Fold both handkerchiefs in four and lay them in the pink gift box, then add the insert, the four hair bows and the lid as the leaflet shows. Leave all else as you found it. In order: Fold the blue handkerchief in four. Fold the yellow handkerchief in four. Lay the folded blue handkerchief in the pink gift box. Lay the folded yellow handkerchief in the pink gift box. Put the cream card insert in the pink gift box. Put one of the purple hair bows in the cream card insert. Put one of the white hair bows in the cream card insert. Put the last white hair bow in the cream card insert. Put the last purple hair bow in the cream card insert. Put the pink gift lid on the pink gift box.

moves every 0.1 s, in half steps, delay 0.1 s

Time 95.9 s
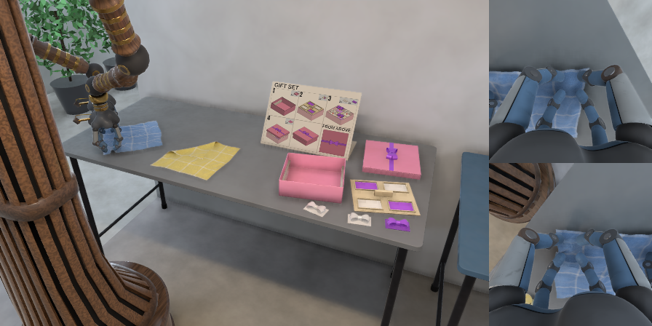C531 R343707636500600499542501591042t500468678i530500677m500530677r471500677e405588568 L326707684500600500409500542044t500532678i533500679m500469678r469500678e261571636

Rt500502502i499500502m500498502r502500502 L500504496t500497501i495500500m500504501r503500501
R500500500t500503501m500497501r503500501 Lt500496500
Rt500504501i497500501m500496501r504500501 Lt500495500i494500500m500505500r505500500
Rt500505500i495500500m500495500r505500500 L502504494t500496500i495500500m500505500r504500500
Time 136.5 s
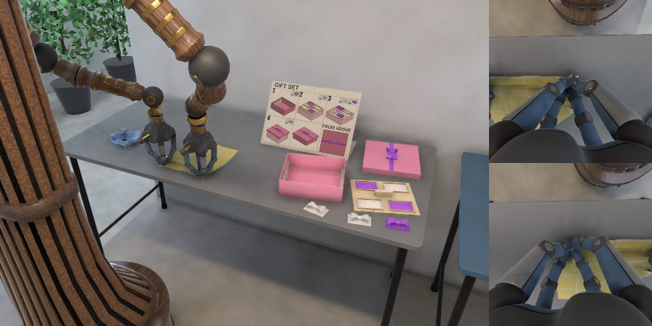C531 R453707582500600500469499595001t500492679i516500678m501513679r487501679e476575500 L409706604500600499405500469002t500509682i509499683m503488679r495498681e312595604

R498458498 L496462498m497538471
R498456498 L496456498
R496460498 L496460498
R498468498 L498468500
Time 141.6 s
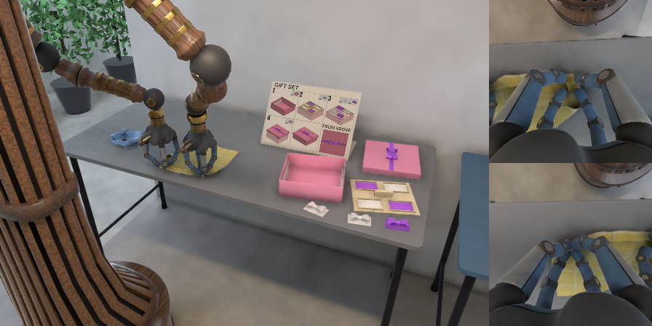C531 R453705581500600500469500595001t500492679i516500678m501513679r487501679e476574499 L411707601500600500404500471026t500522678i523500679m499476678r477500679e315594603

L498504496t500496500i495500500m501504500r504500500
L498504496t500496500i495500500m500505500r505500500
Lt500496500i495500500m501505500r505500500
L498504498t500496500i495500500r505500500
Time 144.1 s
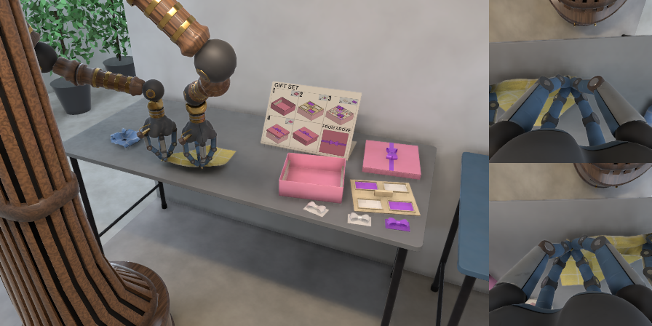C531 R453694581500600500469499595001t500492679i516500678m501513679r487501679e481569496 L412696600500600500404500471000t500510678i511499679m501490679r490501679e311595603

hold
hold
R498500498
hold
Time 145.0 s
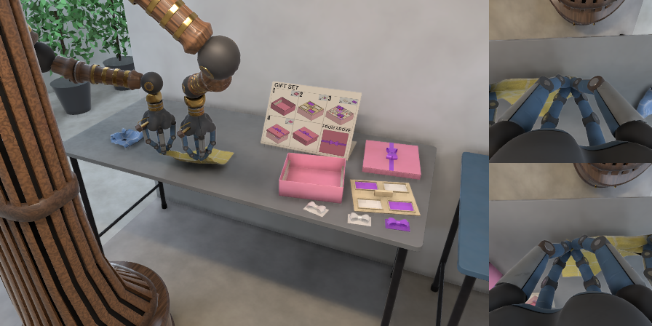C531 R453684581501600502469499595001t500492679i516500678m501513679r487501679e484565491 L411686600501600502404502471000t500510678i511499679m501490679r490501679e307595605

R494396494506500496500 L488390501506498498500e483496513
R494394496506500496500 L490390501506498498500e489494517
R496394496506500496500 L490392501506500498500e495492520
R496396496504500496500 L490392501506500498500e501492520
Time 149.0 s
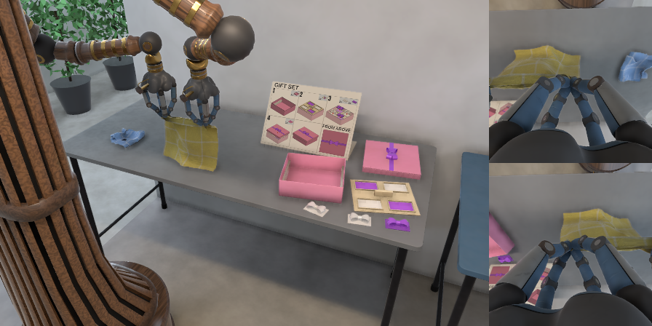C531 R461661598502600505469496595001t500492679i516500678m501513679r487501679e491558501 L418661621502600505405503469000t500510678i511499679m501490679r490501679e312588618

R536554570 L532554572496500500500e551470529
R536556572498500500500 L532556572496500500500e557466527
R534558570496500500500 L532556572496500500500
R527564555496500500500 L525562559496500500500
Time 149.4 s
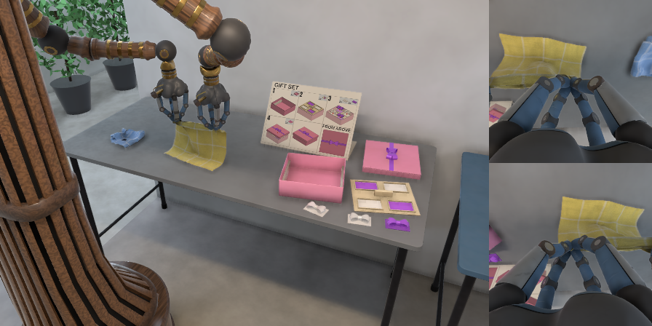C531 R469674614500600501469499595001t500492679i516500678m501513679r487501679e487562519 L426674636500600501405500469000t500510678i511499679m501490679r490501679e324581624

R518568535498500500500 L514568537498500500500
R496566492 L492568492
R478562455 L474562457
R473546447e485522471 L469546446
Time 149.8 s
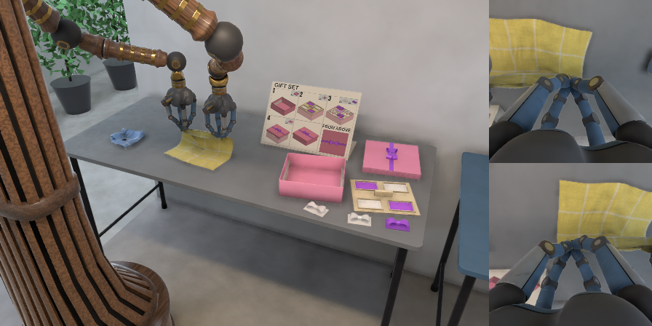C531 R470687616499600499469501595001t500492679i516500678m501513679r487501679e481568523 L427687638499600499405499469000t500510678i511499679m501490679r490501679e329581620

R478530457 L474530457
R487516477 L483518479
L492508496
hold
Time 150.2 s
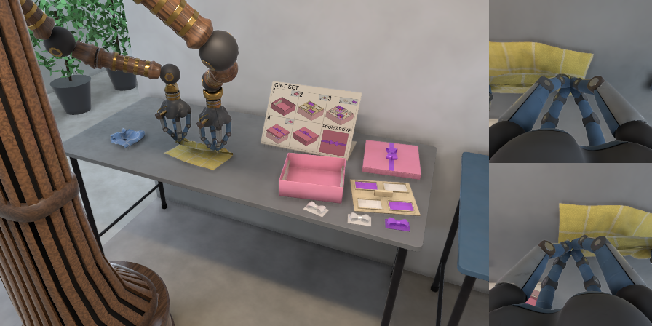C531 R466693608500600500469500595001t500492679i516500678m501513679r487501679e480570519 L423693631500600500405500469000t500510678i511499679m501490679r490501679e326584617

hold
hold
hold
hold
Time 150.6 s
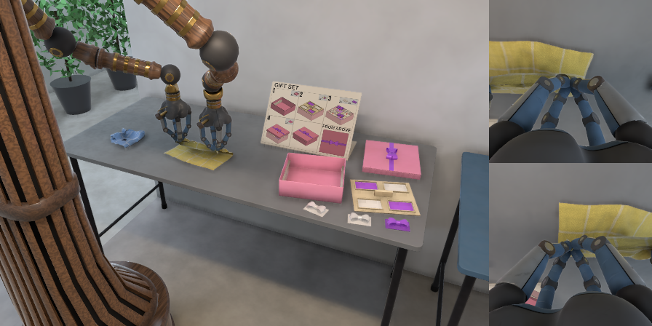C531 R467693609500600500469500595001t500492679i516500678m501513679r487501679e480570519 L423693631500600500405500469000t500510678i511499679m501490679r490501679e326585617

hold
hold
hold
hold
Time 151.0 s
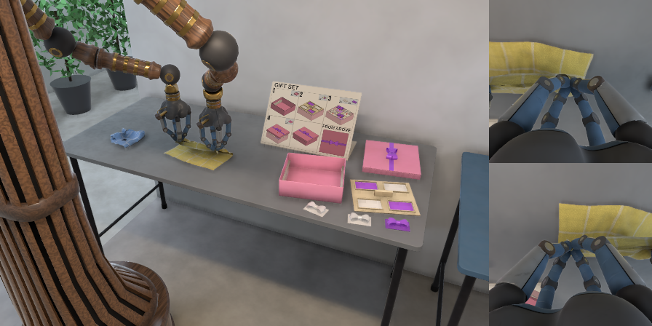C531 R467693609500600500469500595001t500492679i516500678m501513679r487501679e480570519 L423693631500600500405500469000t500510678i511499679m501490679r490501679e326585617

hold
hold
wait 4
R487504483500504500500 L487506487500504500500
R476512469500508500500 L475514477500508500500
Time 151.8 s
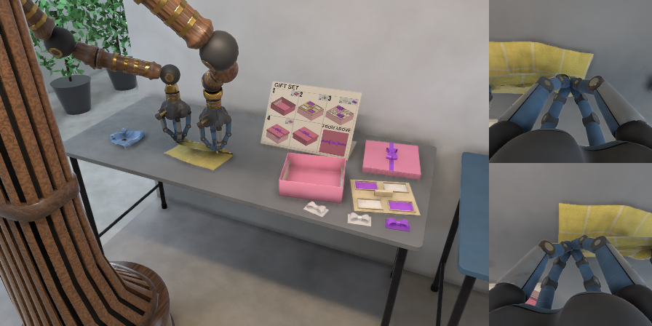C531 R465694607499600500471500596001t500492679i516500678m501513679r487501679e480571518 L421695629500600500404500471000t500510678i511499679m501490679r490501679e325585616

R468518458500508500500 L469522470500510500500e486508493
R466522458500510500500 L471528474500508500500e492506494
R477534471 L483536485500506500500
R491542487 L492540496
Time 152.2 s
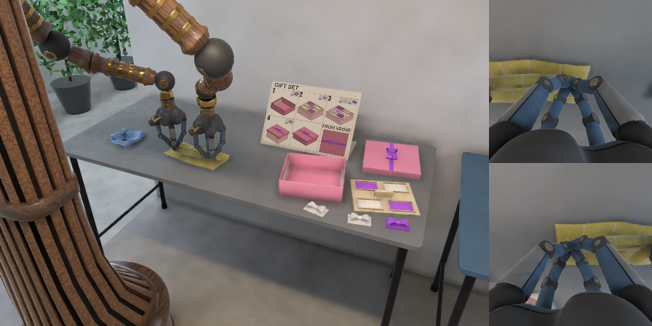C531 R459699600499600501476499597001t500492679i516500678m501513679r487501679e476575512 L417700625500600500403500476000t500510678i511499679m501490679r490501679e322587614

R498542498 L498536504
R500536502t500526482i466500476m499462472r536499473 L498532504t500476483i463501472m499536472r537499471
R502518498t500514489i478500484m499475482r524499482 L496518502t500488490i476501482m499523482r523499482
R500504496500500498500t500490498i502500496m499502495r498499495 L492506500t500510498i503502495m499493498r493499498
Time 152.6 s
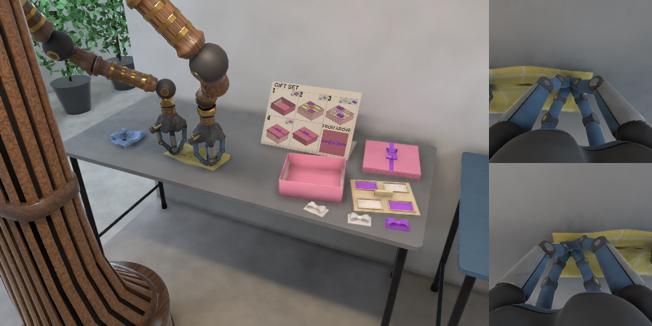C531 R460706600499600500476500597002t500492679i516500678m501513679r487501679e473577514 L418706625500600500403500476000t500510678i511498679m501490679r490501679e326587613

R500504494t500474500i519500501m499521500r479499500 L490506497t500520500i520502499m499477502r476499500
R502502492t500473501i522500502m498526501r475499501 L488504499t500524503i525502501m499475501r472499501
R500498494t500477501i521500504m499526502 L492500500t500522503i525501503m499472501r476499502
R498498494t500484502i510500502m499514502 L492500498t500515502i513500502m499477500r483500501
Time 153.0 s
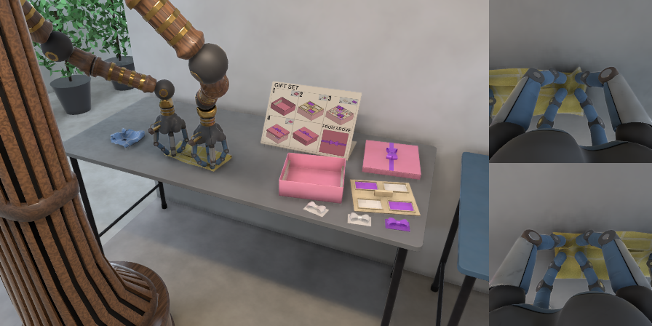C531 R460707598500600500476500597053t500464678i535500678m500536678r465500678e473577513 L416707625500600500403500476049t500533678i534501678m500464678r466500678e324587612

R498500494t500490501i505500501m500508501r493500501 L492500498t500512501m500488500r489500501
R498500494t500498500i501500500m500502500r498500500 L492500498t500508501m500500501
R498500494t500509497i490500496m500490496r510500496 L492500498t500497500i496499499m500507499r504500499
R498500494t500519493i477500490m500476490r523499490 L492500500t500483495i483500493m500520494r519500494
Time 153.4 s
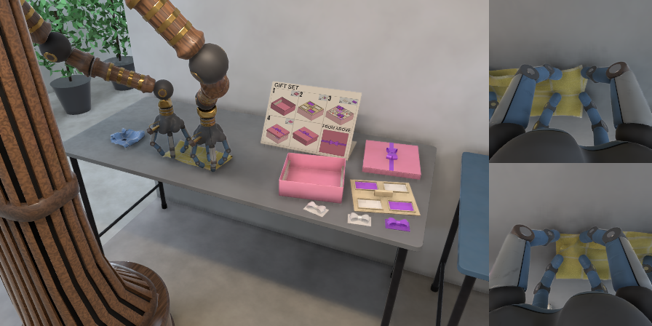C531 R461707597500600500476500597058t500461678i535500678m500538678r465501677e474577512 L415707625500600500403500476062t500541679i536500678m500459678r460500678e323588612

R498500496t500526489i467500482m500466483r533499483 L492500500t500474489i471500485m500530485r532500485
R498498496i475500486m500474486 L492500498t500477488i471500483m500530484r532500483
R498496494t500487507i519500509m500517509r481500509 L492498498t500489496i486500494m500514494r516500493
R498496494t500479511i530502514m502527514r469500515 L492498498t500502504i504500505m500495505r496500505
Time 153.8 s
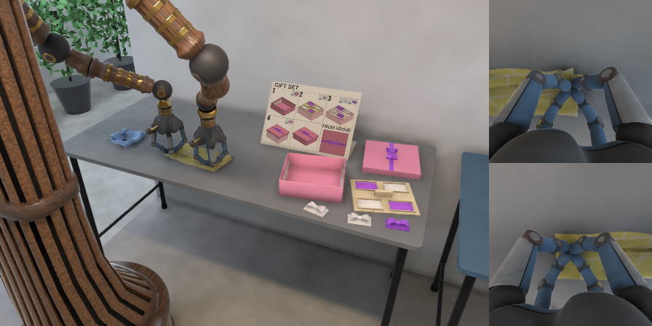C531 R461707596500600500476500597013t500481670i512499667m499514668r489499666e474577511 L414707625500600500403500476008t500515668i509501665m500487666r490500665e321589612

R498498494t500479510i532502514m502530513r468501514 L492498498t500522511i528499514m500477513r473500514
R500500494t500493502i512500504m500512504r487500504 L492498498m500478511
Ri502500501m500503501 Li521500508
R498502498t500499500 Lt500505501
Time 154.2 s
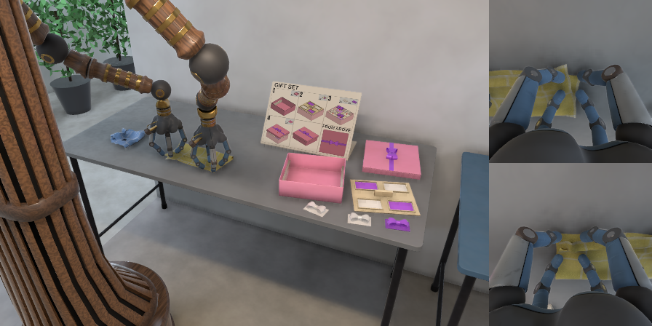C531 R461707596500600500476500597055t500463679i538501679m500538679r463500679e474577511 L413707625500600500403500476049t500535678i533500678m500466678r466500678e320589611

Ri500499500 Lm500497501
Ri500499500r499500501 Lt500502501i503500501m500497501
R498498498t500501500 L498498498t500502500i504500501
R500474500i500499500m501501500r500500501 L496480500t500501500m500497501
R500452502500498500500t500499500i501500500r499499501 L494462502i503501501
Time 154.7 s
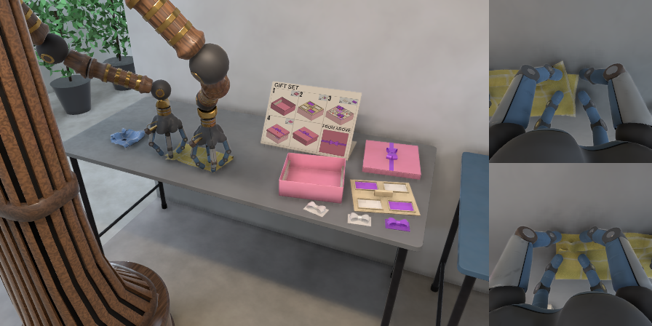C531 R461706596500600500476500597055t500463679i537500679m500537679r462500679e475576510 L413706625500600500403500476054t500538679i536500679m500464679r464500678e319589611

R502454506500486500500t500499500e530472508 L479450515t500499500i500501500e467502514
R499472510500472500500r500500499 L461448528i499500500m500501500e451504517
R503480514500464500500m499500500 L448454541m500501500
R505482516500462500500 L439458547
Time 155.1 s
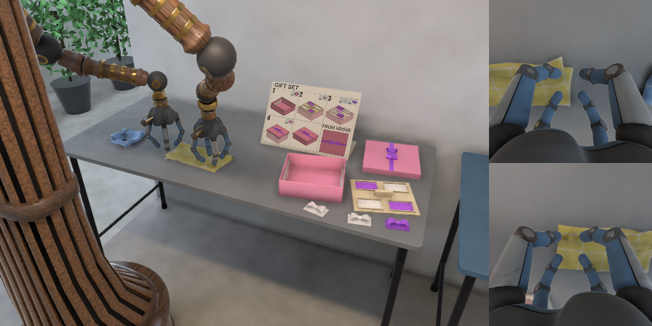C531 R462698597500600500462500593056t500462679i538500679m501538679r462500679e481570512 L408696629501600500403501476054t500537679i537500679m500463679r464500678e307591613

R505482516500462500500 L437460549
R505484516500464500500 L437460547
R505484514500464500500 L437460549e451494514
R505484514500462500500 L437460549e453492518
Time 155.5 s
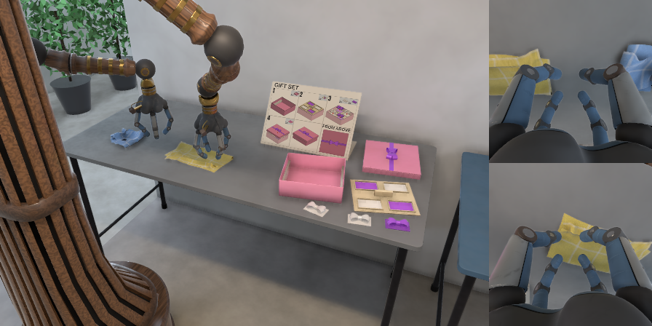C531 R463695601500600500438500578056t500462679i538500679m500538679r462500679e486564518 L394687640501600500403501476054t500537679i537500679m500463679r464500678e294592613

R505484516500462500500 L439462549e457492516
R505484516500466500500 L442464543e461492514
R503486512500472500500 L452470534
R502490508500480500500 L467480524
